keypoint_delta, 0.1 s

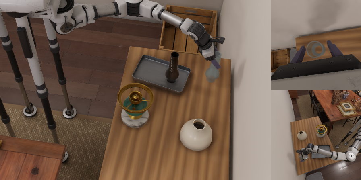R 433 1445 1286, 58 82 -5, -9 0 -100, 74. Camera 1595, 2 80 60, 100 -2 0

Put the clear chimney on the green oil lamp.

R502507499500500501500500501
